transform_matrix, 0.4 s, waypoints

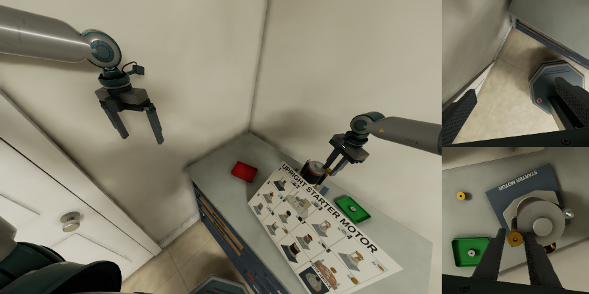R 668 -385 1067, 0 0 -100, 93 35 0, 32. L 469 371 1290, 0 0 -100, 0 -100 0, 128. Base. Camera 137 18 1611, 72 16 -68, 21 -98 0
right matrix: -0.355 0.935 0.002 0.668 0.935 0.355 0.005 -0.385 0.004 0.003 -1.000 1.067; gripper: 0.032
left matrix: 1.000 0.000 -0.002 0.469 0.000 -1.000 -0.001 0.371 -0.002 0.001 -1.000 1.290; gripper: 0.128
base: 0.000 0.000 0.000

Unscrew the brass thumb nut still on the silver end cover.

right matrix: 0.508 0.861 -0.005 0.667 0.861 -0.508 0.003 -0.385 0.000 -0.005 -1.000 1.067
left matrix: 1.000 0.000 -0.001 0.469 0.000 -1.000 -0.001 0.371 -0.001 0.001 -1.000 1.290
